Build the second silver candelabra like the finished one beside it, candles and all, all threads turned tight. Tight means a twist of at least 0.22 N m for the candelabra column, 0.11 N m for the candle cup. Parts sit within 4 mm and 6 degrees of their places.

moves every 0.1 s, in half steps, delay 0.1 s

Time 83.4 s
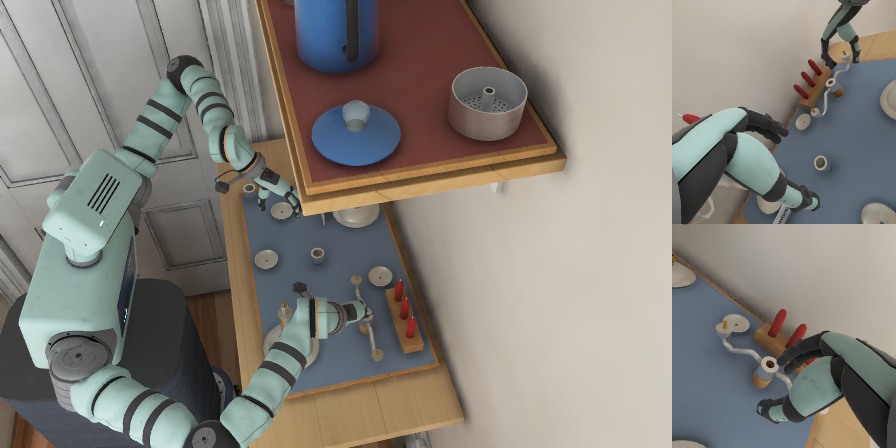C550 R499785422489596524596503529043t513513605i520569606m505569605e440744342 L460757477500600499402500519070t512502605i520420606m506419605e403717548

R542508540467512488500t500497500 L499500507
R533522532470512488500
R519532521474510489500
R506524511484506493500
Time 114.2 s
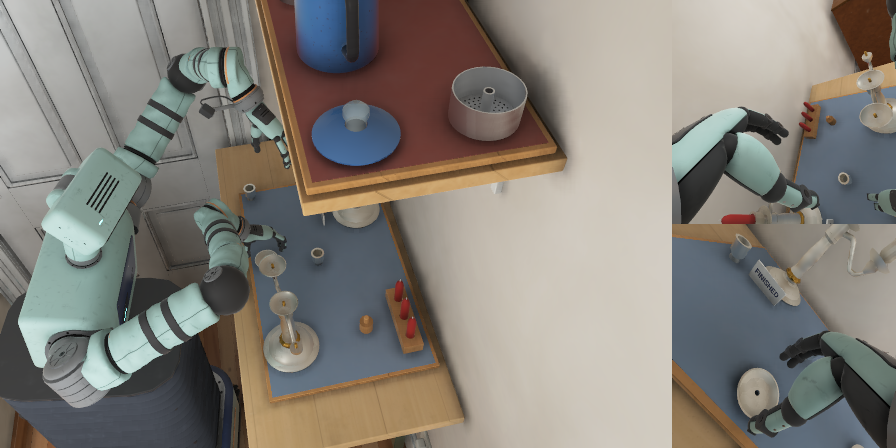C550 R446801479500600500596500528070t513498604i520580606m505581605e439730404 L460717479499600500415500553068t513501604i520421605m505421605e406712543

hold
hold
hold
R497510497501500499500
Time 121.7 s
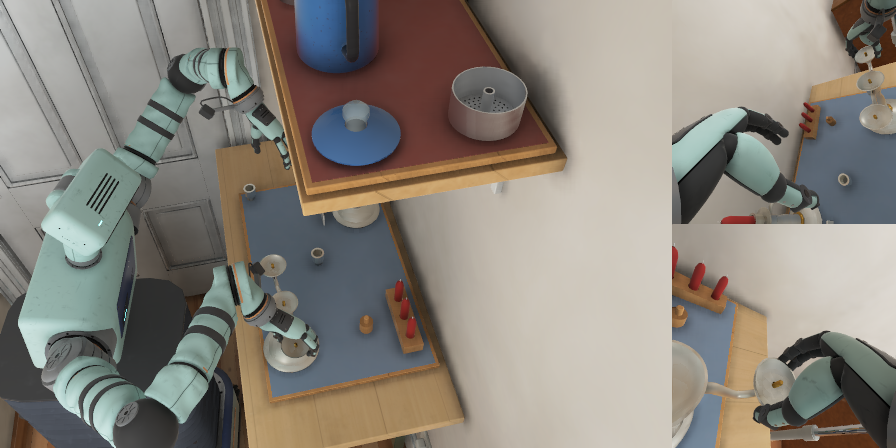C550 R470764394502600500592498462053t513507604i520573605m505572605e421712333 L460717478499600500415500553068t513501604i520421605m505421605e406712543

Rt500498500i500502500m500502500
Rt500498500i500503500m500503500
R497492500t500497500i500504500m500504500
R497474497t500494500i500505500m500506500
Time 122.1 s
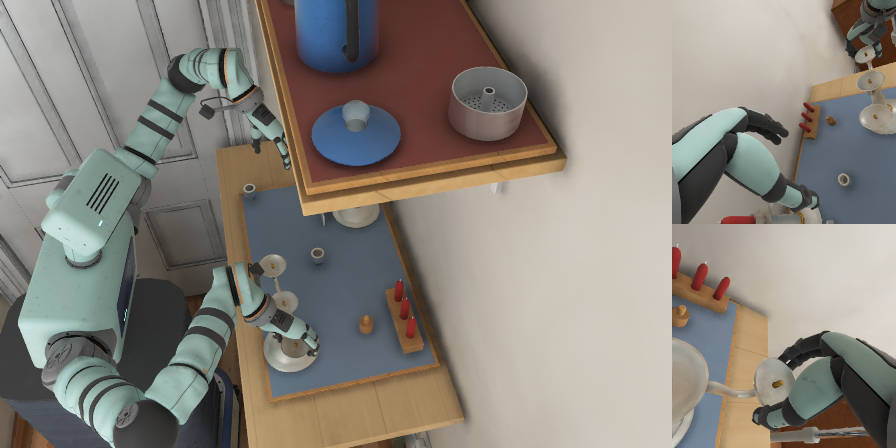C550 R470764394502600500593498463057t513505604i520576606m505574605e421712333 L460717478499600500415500553068t513501604i520421605m505421605e406712543

R500454494i500503500
R511444483t500496500
R526448467
R542476447
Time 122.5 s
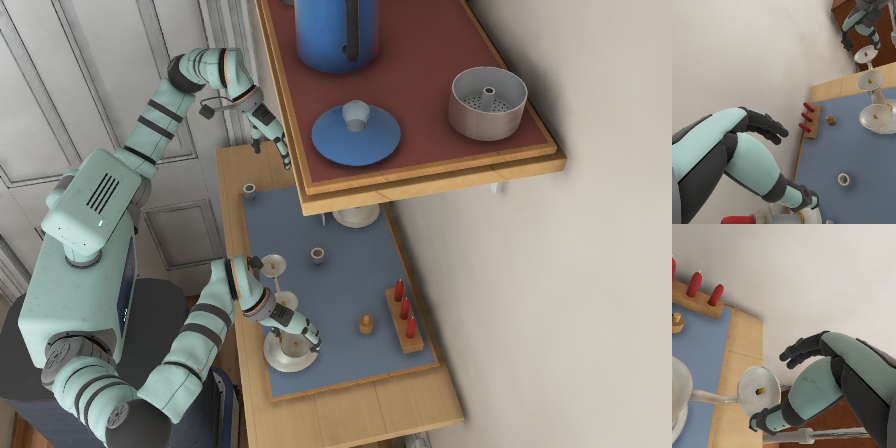C550 R472754391502600500593498463067t513500604i520579606m505579605e417710331 L460717478500600500415500553068t513501604i520421605m505421605e406712543

R551506435500500503500
R541522445
R525524465
R508514486
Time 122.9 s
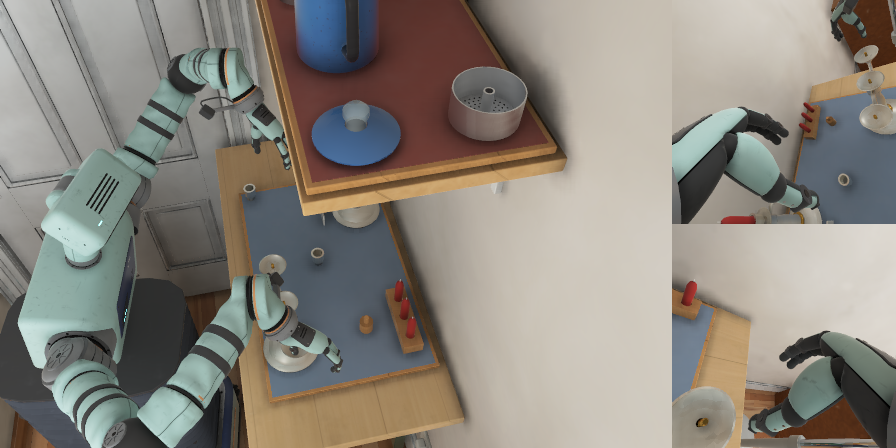C550 R482756379500600500593500463068t513499604i520579606m505579605e417716326 L460717478499600500415500553068t513501604i520421605m505421605e406712543

hold
hold
hold
B500501500
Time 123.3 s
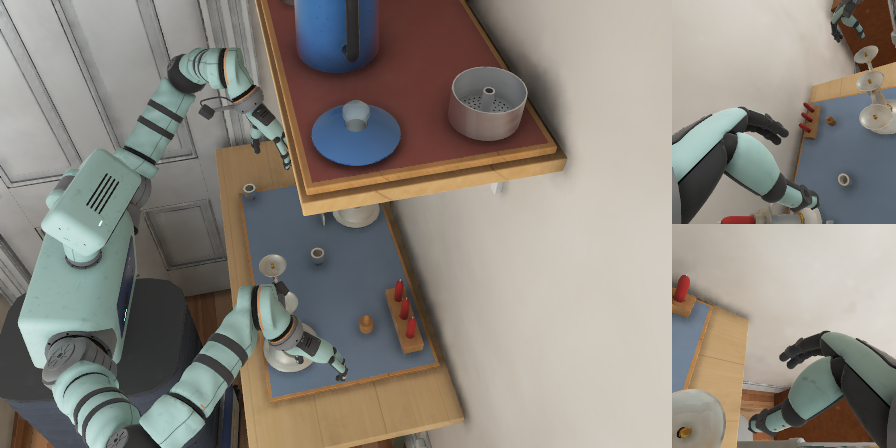C550 R483757378500600500593500463068t513499604i520579606m505579605e417716325 L460717478500600500415500553068t513501604i520421605m505421605e406712543

B501509500
B502523500
B503534500
B503535500
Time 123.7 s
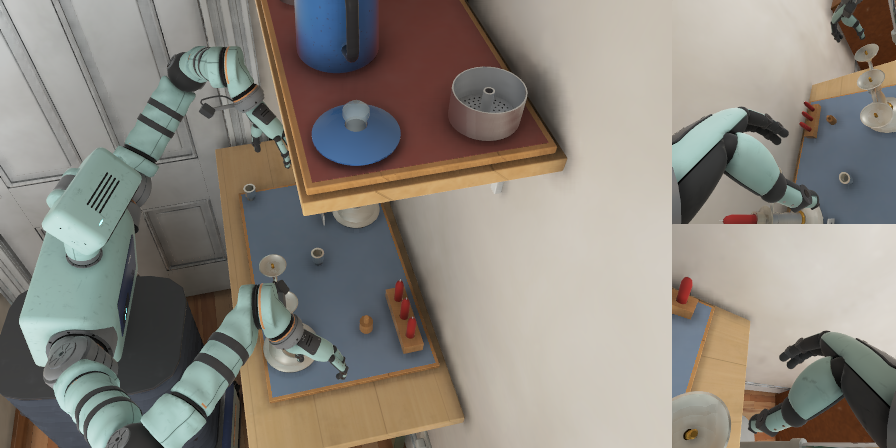C550 R483758383500600501593500463068t513499604i520579606m505579605e418716335 L460717482499600501416499553068t513501604i520421605m505421605e406712552

B502526500
hold
hold
hold
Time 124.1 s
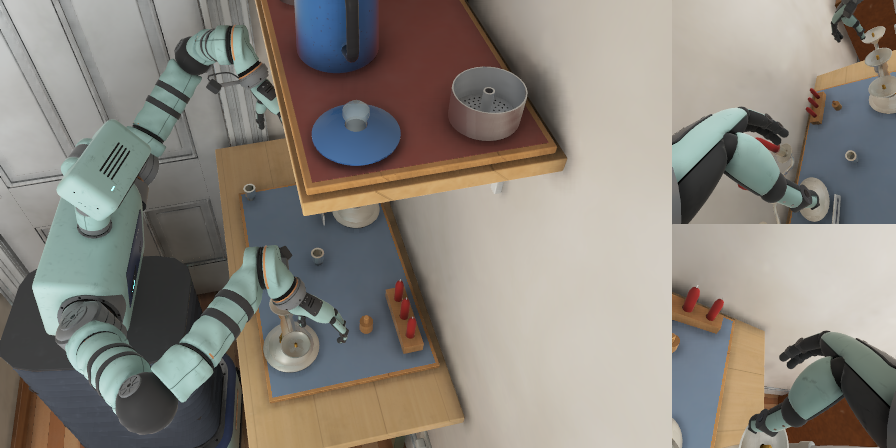C550 R484757397500600499593499463068t513499604i520579606m505579605e417717340 L461718497499600499415500553068t513501604i520421605m505421605e407712558

hold
hold
hold
hold
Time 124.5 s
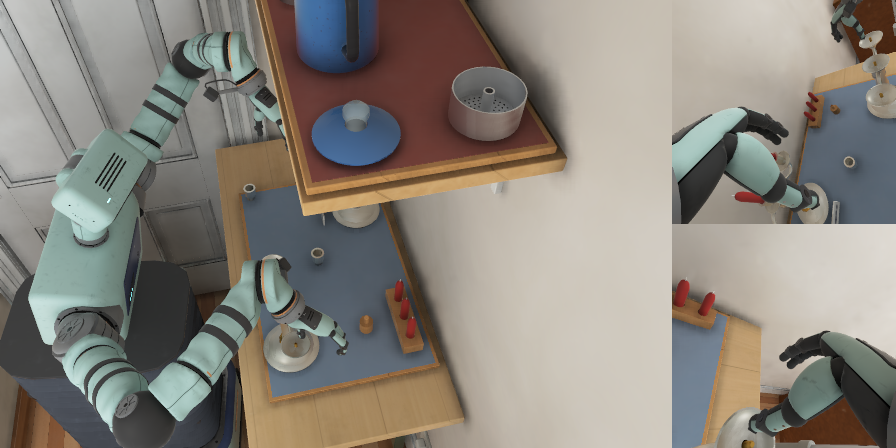C550 R483758393500600500593500463068t513499604i520579606m505579605e418716341 L461717493499600500415500553068t513501604i520421605m505421605e407712559

hold
hold
hold
hold
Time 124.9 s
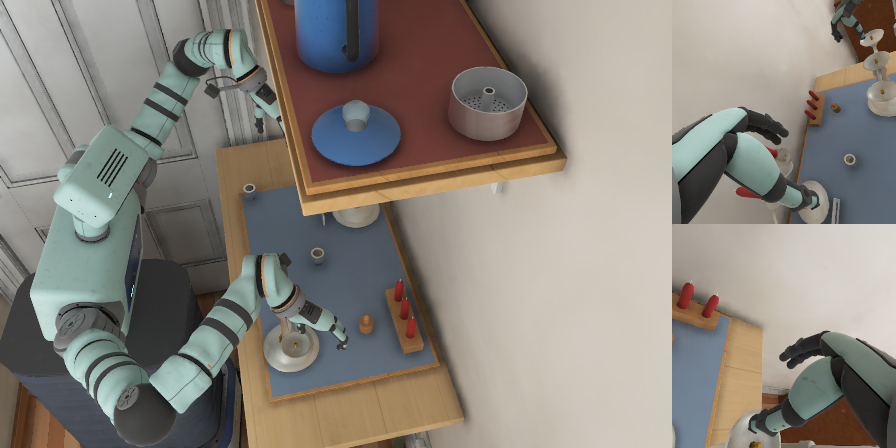C550 R483758394500600500593500463068t513499604i520579606m505579605e418716341 L461717493499600500415500553068t513501604i520421605m505421605e407712559

Le525522497
Le544538492
Le548542487
Le549544483
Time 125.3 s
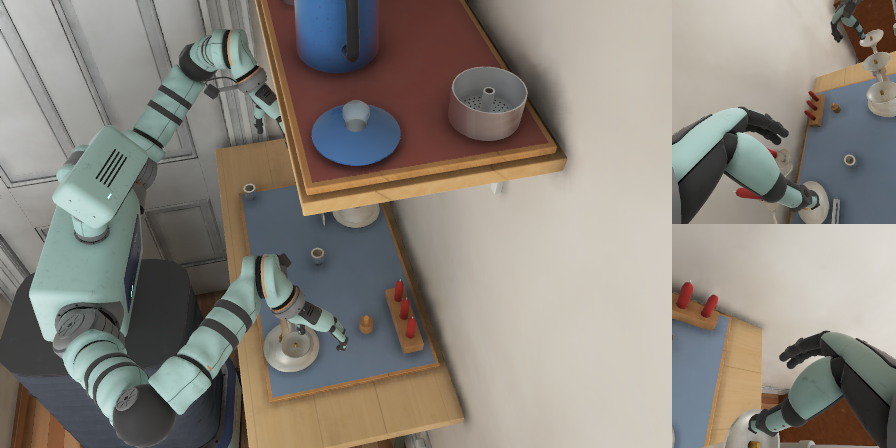C550 R483758394500600500593500463068t513499604i520579606m505579605e418716341 L461717493500600500415500553068t513501604i520421605m505421605e414718557

Le550546479
Le550544473
Le546542472
Le533530476
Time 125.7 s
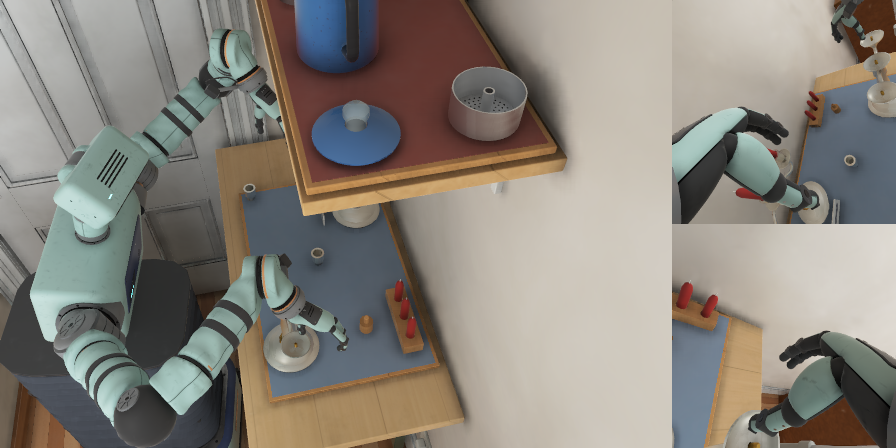C550 R483757394500600500593500463068t513499604i520579606m505579605e418716341 L461717493500600499415500553068t513501604i520421605m505421605e424728552

hold
hold
hold
hold
